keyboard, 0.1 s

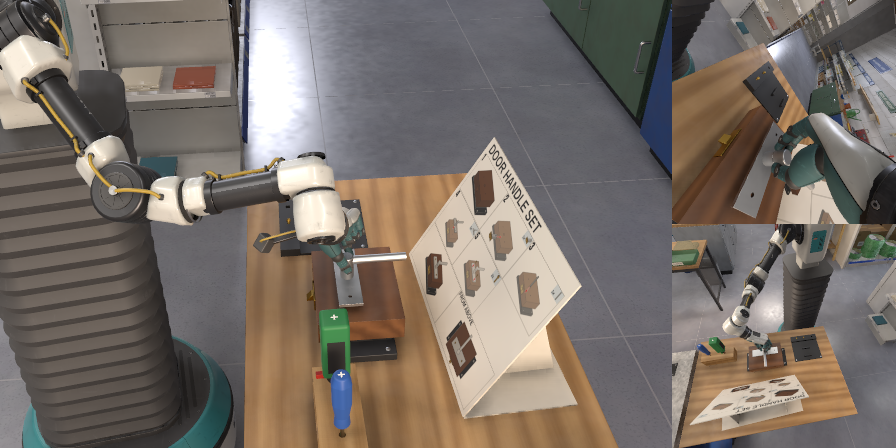R 4 881 1073, 33 94 9, -10 -6 99, 17, tips 15 29 124, 24 60 126, 6 61 125, -10 43 56, -22 42 51. Base. Camera 1010, -1 60 80, 100 1 0

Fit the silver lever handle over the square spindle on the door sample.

> f4 x15
